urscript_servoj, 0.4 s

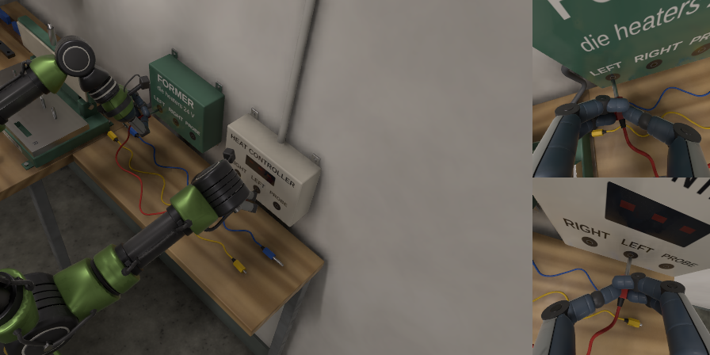R joints 10 11 102 37 -96 54, 637 -244 124, 64 -4 -77, 28 -92 28, 0, tips 0 -9 128, 12 -2 129, -12 14 132. L joints -11 13 101 29 -88 73, 637 80 125, 60 5 -79, -28 -92 -28, 0, tips 0 10 130, 12 0 127, -12 -13 132. Torso joints 637. Base. Camera 135 -649 961, 53 37 -76, 68 -72 12
servoj([0.1780, 0.1925, 1.7796, 0.6493, -1.6836, 0.9504]) # right
rq_move(255) # right
set_thumb([0.000, -0.009, 0.128]) # right
set_index([0.012, -0.002, 0.129]) # right
set_middle([-0.012, 0.014, 0.132]) # right
servoj([-0.1957, 0.2219, 1.7593, 0.5085, -1.5317, 1.2697]) # left
rq_move(255) # left
set_thumb([0.000, 0.010, 0.130]) # left
set_index([0.012, 0.000, 0.127]) # left
set_middle([-0.012, -0.013, 0.132]) # left
set_torso([0.637])
set_base([0.000, 0.000, 0.0000])

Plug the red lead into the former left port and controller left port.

servoj([0.1721, 0.2274, 1.7291, 0.6467, -1.6639, 0.9423]) # right
set_thumb([0.000, -0.004, 0.127]) # right
set_index([0.012, -0.005, 0.126]) # right
set_middle([-0.012, 0.000, 0.122]) # right
servoj([-0.1896, 0.2569, 1.7092, 0.5110, -1.5167, 1.2545]) # left
set_thumb([0.000, 0.005, 0.127]) # left
set_index([0.012, 0.002, 0.126]) # left
set_middle([-0.012, 0.002, 0.121]) # left
